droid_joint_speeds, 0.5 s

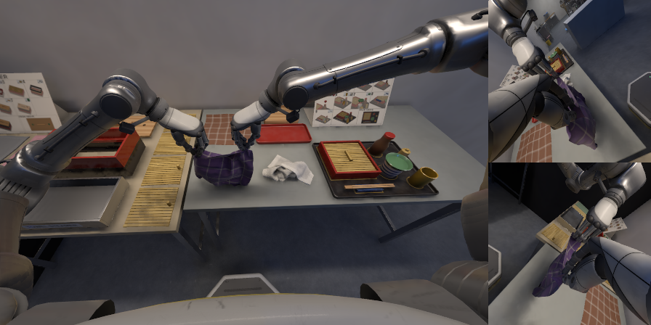R joints 101 58 -97 124 104 -32 -11, 529 -29 1065, 4 0 -100, 0 100 0, 0, tips 18 44 133, 24 59 135, 6 52 134, -11 52 132. L joints 47 54 -30 128 93 -80 -17, 515 135 1058, 4 0 -100, 0 100 0, 0, tips 18 -47 133, 25 -62 136, 7 -60 135, -11 -55 131. Torso joints 759. Base. Head -3 50. Camera 133 -3 1453, 64 -3 -77, -5 -100 0

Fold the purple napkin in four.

[-0.15, -0.14, 0.10, -0.40, 0.23, -0.12, -0.39, 1.00, 0.000, 0.000, 0.000, 0.000, 0.000, 0.000, 0.000, 0.000, 0.000, 0.000, 0.000, 0.000, -0.01, -0.12, -0.12, -0.30, -0.11, 0.04, -0.24, 1.00, 0.000, 0.000, 0.000, 0.000, 0.000, 0.000, 0.000, 0.000, 0.000, 0.000, 0.000, 0.000, 0.002, 0.000, 0.000, 0.000, 0.00, 0.00]
